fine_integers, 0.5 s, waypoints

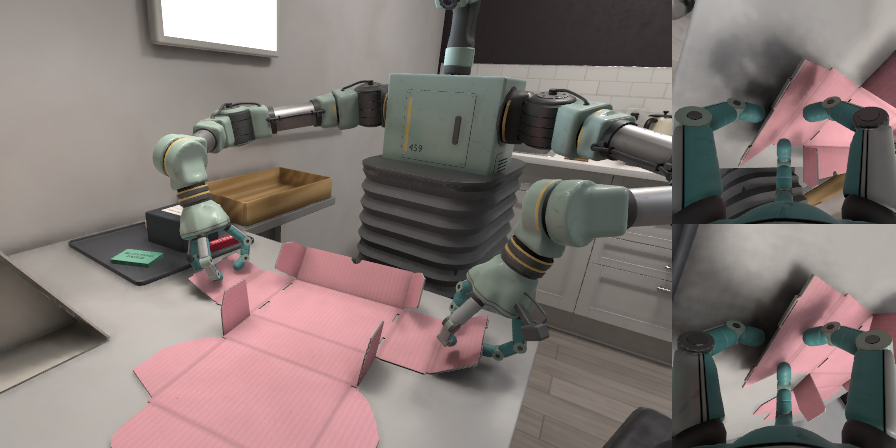R 553 -204 14, -8 36 -93, -20 91 37, 46, tips 0 -32 133, 27 15 133, -27 15 133. L 455 237 26, 8 -37 -93, 94 -27 18, 46, tips 0 31 133, 27 -15 132, -27 -16 133. Base. Camera 978 379 381, -76 -56 -34, -61 79 5
55281,-20364,1391,3238,-30290,-5804,4609,0,-3163,13262,2689,1525,13292,-2651,1527,13300,45466,23716,2552,22504,16393,-2222,4634,0,3109,13310,2709,-1544,13249,-2710,-1553,13284,0,0,0

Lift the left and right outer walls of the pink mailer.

54027,-15595,3288,3248,-30252,-5882,4599,0,-3054,13268,2623,1478,13288,-2599,1517,13297,46256,20228,3195,22514,16375,-2223,4610,0,3103,13310,2693,-1506,13300,-2738,-1582,13256,7,2,3
